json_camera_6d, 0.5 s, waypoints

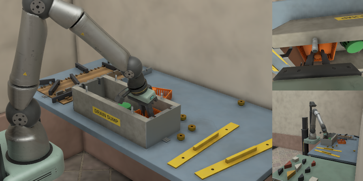R 44 86 1496, 27 74 62, -70 -29 65, 23. Base. Camera 777, -2 -91 -42
{"arm": {"position": [0.044, 0.086, 1.496], "rotation": [-0.664, 0.610, -0.432, -0.696, -0.295, 0.654], "gripper": 0.023}, "base": [0.000, 0.000, 0.000]}

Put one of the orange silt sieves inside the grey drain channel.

{"arm": {"position": [0.044, 0.099, 1.502], "rotation": [-0.664, 0.611, -0.432, -0.696, -0.292, 0.656], "gripper": 0.013}, "base": [0.000, 0.000, 0.000]}
